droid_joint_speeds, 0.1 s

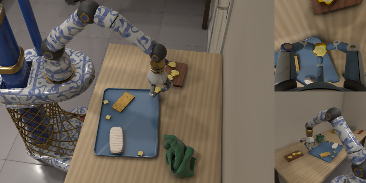R joints 16 36 -6 85 4 60 34, 550 -186 39, 0 0 -100, 53 -85 0, 35, tips 0 -25 133, 22 13 133, -22 13 133. Torso joints 468. Base. Camera 466 -1212 1274, -1 64 -77, 100 -3 -3

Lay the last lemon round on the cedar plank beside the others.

[-0.27, 0.44, 0.09, -0.78, -0.05, 0.35, 0.15, 0.78, 0.000, 0.000, 0.000, 0.000, 0.000, 0.000, 0.000, 0.000, 0.000, 0.000, 0.000, 0.000, 0.00]
